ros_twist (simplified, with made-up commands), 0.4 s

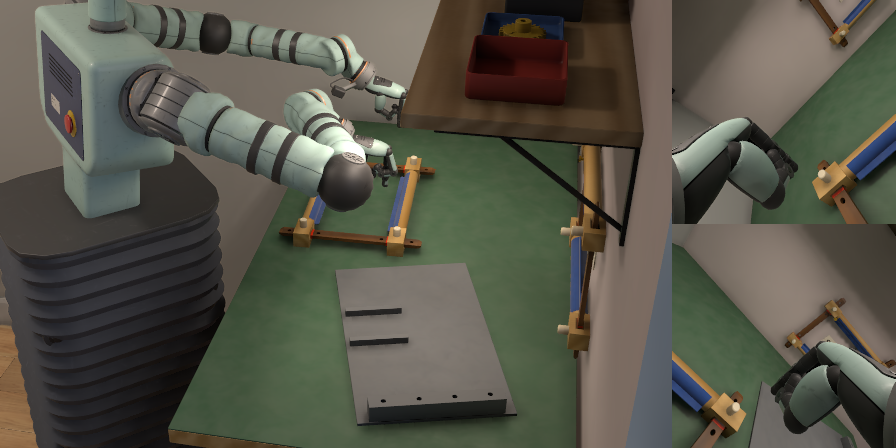R 442 -277 150, 20 -17 -96, 74 -62 26, 0, tips 17 37 68, 14 40 105, 5 37 63. L 634 -43 128, 20 -17 -96, -75 61 -26, 0, tips 18 -37 68, 15 -38 104, 5 -37 63. Base. Camera -465 -1657 1084, 43 73 -53, 86 -51 -1

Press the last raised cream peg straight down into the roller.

right_twist: {linear: {x: -0.001, y: 0.000, z: 0.001}, angular: {x: 0.00, y: 0.00, z: 0.00}}
right_gripper: {position: 0.000}
right_thumb: {thumb_x: 0.000, thumb_y: 0.000, thumb_z: 0.000}
right_index: {index_x: 0.000, index_y: 0.000, index_z: 0.000}
right_middle: {middle_x: 0.000, middle_y: 0.000, middle_z: 0.000}
left_twist: {linear: {x: -0.035, y: 0.028, z: 0.049}, angular: {x: 0.00, y: 0.00, z: 0.00}}
left_gripper: {position: 0.000}
left_thumb: {thumb_x: 0.000, thumb_y: 0.000, thumb_z: 0.000}
left_index: {index_x: -0.002, index_y: 0.001, index_z: 0.001}
left_middle: {middle_x: 0.000, middle_y: 0.000, middle_z: 0.000}
cmd_vel: {linear: {x: 0.000, y: 0.000}, angular: {z: 0.000}}
